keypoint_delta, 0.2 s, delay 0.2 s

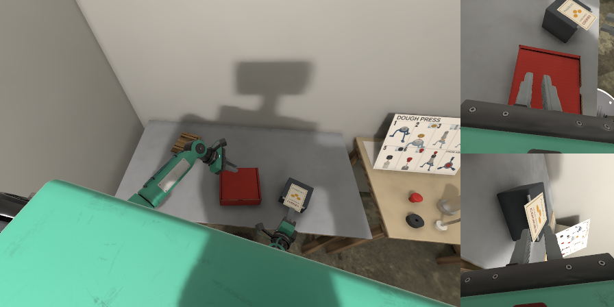R 249 816 259, 47 31 83, 15 -95 26, 22. L 19 761 444, 74 67 0, 1 -1 -100, 15. Base. Camera 917, 0 83 56, 100 0 0

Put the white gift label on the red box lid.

R516520536502501497502501497 L500500501500500504500500495 B500500500
